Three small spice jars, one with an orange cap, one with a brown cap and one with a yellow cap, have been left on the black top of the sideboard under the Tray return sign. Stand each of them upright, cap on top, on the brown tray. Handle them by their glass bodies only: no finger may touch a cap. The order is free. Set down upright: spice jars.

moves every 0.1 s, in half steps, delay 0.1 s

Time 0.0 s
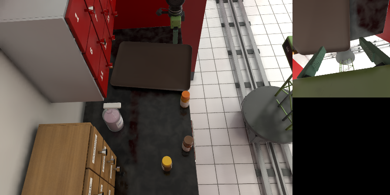C560 R518724474500600500500500600104e599579463

hold
B500500505
B500500519
B500500537
B500500552
B500500561
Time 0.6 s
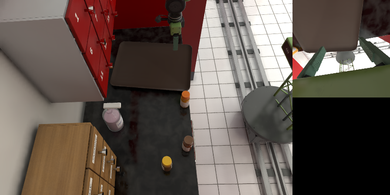C560 R516724459500600500492500600104e599579457

B500500564
B500500561
B500500552
B500500537
B500500518
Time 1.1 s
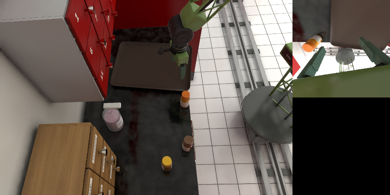C560 R519724415500600500471500596104e600579430

hold
hold
hold
hold
R503500492498500506476
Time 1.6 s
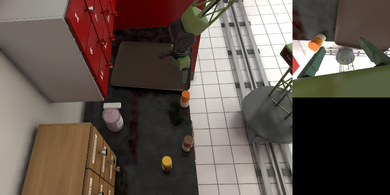C560 R519724412500600500469500595104e600579426

R507500483497500515500
R513496473495500523500
R515498467494500527500
R517498463492500533500
R519498457491498535500
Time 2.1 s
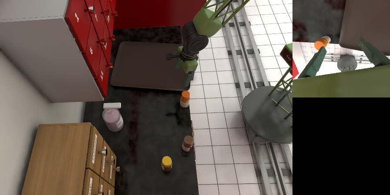C560 R522723406482598496470498595095e607575424

R520498456489498536500
R520500456489500536500
R520504456487500534500
R521504454487498534500
R519506460488498533500
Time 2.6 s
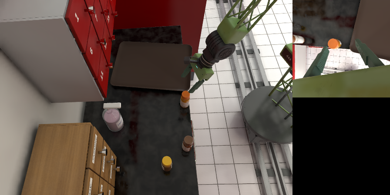C560 R527724394451586486470498595080e615570420

R516508465490498527500
R512508474490498519500
R508508481493498514500
R507504490
R502502497498500503500
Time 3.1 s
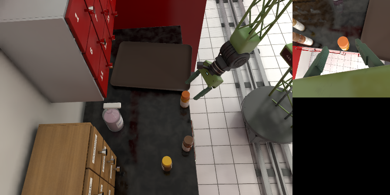C560 R531725386436574479468499595080e614572414

hold
hold
hold
hold
R492526502
R483554503
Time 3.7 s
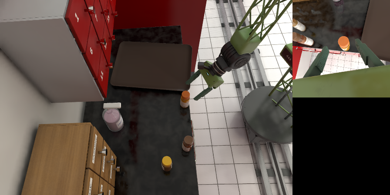C560 R531725386435573478468500595080e613572414

R473582501501502498500
R472590498500502500486
R476584493
R480568494500500500477
R487542494
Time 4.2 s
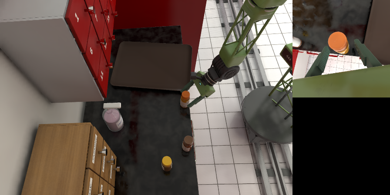C560 R525745386435573479469500595069e595587409

R492526497
R497510501
hold
R500500500
R500500500500500500478
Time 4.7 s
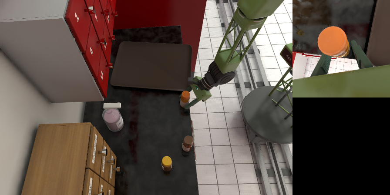C560 R523752385435573479469500595056e589593407

hold
R500500500
hold
hold
hold
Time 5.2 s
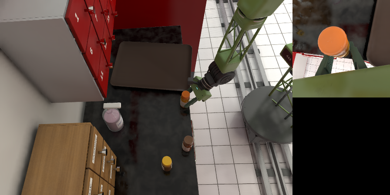C560 R523752385435573479469500595042e589593407

R500492500
R500478500500500500490
R500462500
R500456500
R500462500
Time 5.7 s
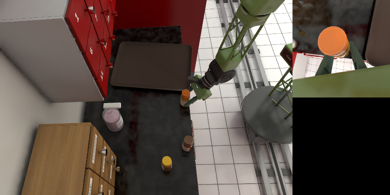C560 R523748385435573479469500595042e592590408

hold
R500496500
R500500500
hold
R491500506
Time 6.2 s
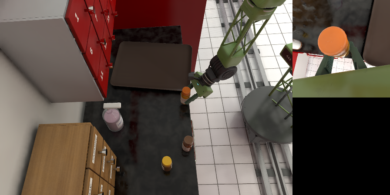C560 R523743385435573479469500595042e596586409

R478500519500504500500
R461500534500508500500
R450500543500508500500
R438502555500510500500
R426502561499512502500
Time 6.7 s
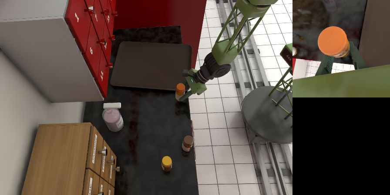C560 R515743392435573482473500596042e593587413

R420502567499512502500
R420502570500512500500
R422498568502512501500
R422498568502510501500
R420500567500510500500
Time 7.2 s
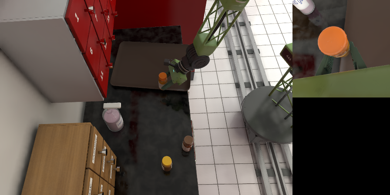C560 R494743410433573489484500599042e585592425

R422498568500510500500
R429502561502510501500
R440512551501508503500
R457522536499506502500
R473528523
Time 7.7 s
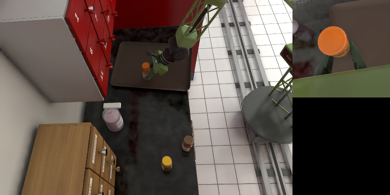C560 R475745426432573495492500600042e577600434

R488528511
R495520504
R500508500
hold
hold
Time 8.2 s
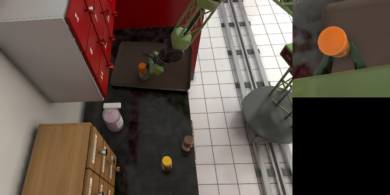C560 R471750430432573495493500600042e572605436

R500502500500500500518
hold
hold
hold
hold
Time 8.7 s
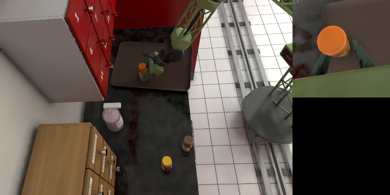C560 R471751430432573495494500600060e572605436

hold
R504490501500500500520
R510472499
R516448501
R523430501
R529416500
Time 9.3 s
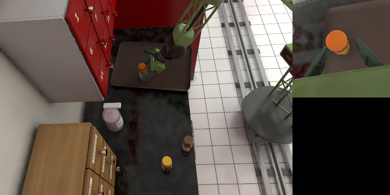C560 R473743430432573495494500600080e576600436

R534406496
R540414476500496500500
R549434448501492498500
R551460423501490498500
R549486408500488500500
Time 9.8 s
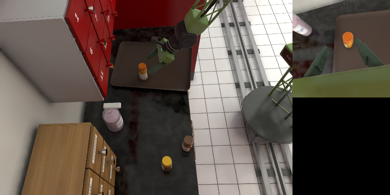C560 R484722422432573493490500599080e594584434

R548500402500486500500
R549506400500486500500
R549502400500486500500
R550502399498484499500
R547504399498484499500
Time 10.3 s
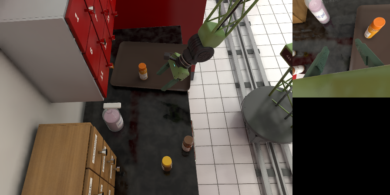C560 R497722396433573485477499597080e601579421

R549504400500484500500
R549504400500486500500
R549504400500486500500
R551504402500484500500
R551504402498484499500
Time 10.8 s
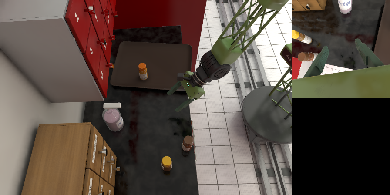C560 R511723369436573476464499593080e607578407

R549504400498484499500
R550504399500484500500
R547508407500484500500
R541508419500486500500
R533508436500490500500
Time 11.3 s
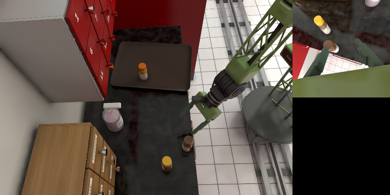C560 R524724343440573467451500587080e613578394

R526508450498492499500
R515506469498494499500
R506504487
R502500497
hold
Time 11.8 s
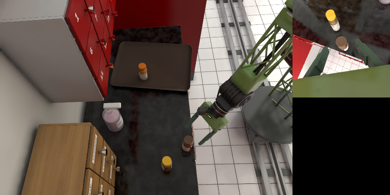C560 R528726333442573464447500585080e614580388

hold
hold
R493524496
R487552491
R478582486
R478592486500500500486
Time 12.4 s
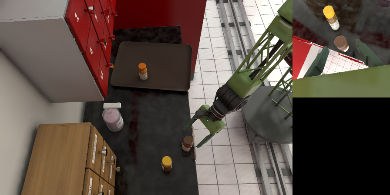C560 R526733332442573463447500585080e611583385

R478586486
R482568488500500500476
R488542492
R493524496
R498510499
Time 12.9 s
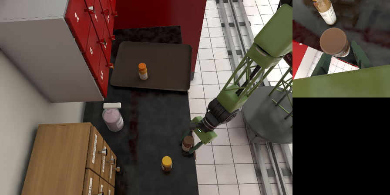C560 R522751329443573464447500585056e597598377

hold
hold
R500500500500500500478
hold
hold
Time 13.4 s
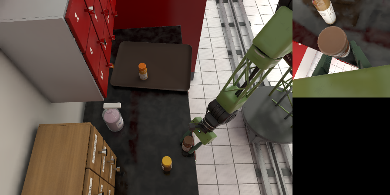C560 R521752329442573463447500585049e597599376

hold
hold
hold
R500498500
R500484500
R500468500
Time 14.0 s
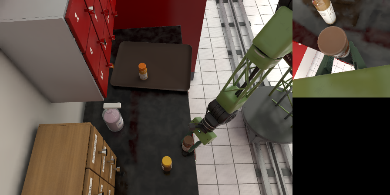C560 R521752329442573463447500585042e597599376

R502456501
R500458500
R500474500
hold
hold
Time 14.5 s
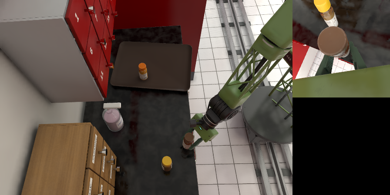C560 R522743329442573464447500585042e601593380

hold
R494498520500502500500
R488500540500506500500
R482500560500508500500
R477502571500510500500
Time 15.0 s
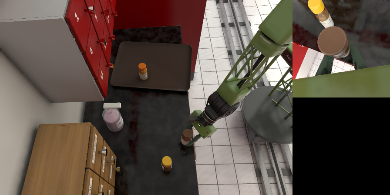C560 R520743335442573465449500586042e601593382

R473502585500512500500
R470502596502514501500
R470500600502514501500
R469500602500514500500
R467500601500514500500
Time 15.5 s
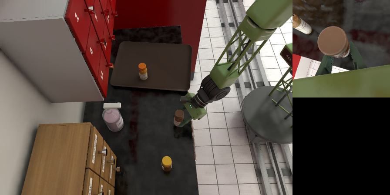C560 R512743359438573472459500591042e595592394

R468500599500516500500
R470500600500516500500
R469500602500514500500
R469500602502514501500
R470498600502516501500
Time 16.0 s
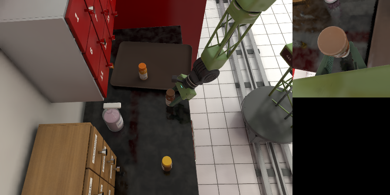C560 R504744386435573480472500596042e590591410

R470498600500516500500
R470500600500514500500
R470500600500514500500
R470500596500514500500
R474508583500512500500
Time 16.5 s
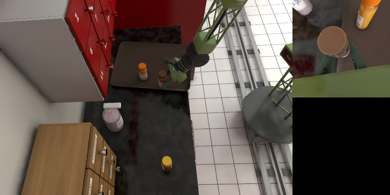C560 R496744413433573490485500599042e586592425

R480518566502510501500
R489526543502506501500
R493528524500504500500
R496524509
R499516502
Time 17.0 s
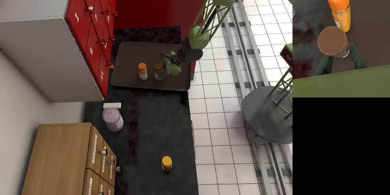C560 R492749427432573494492500600042e580596434

hold
hold
hold
R500502500500500500518
hold
hold
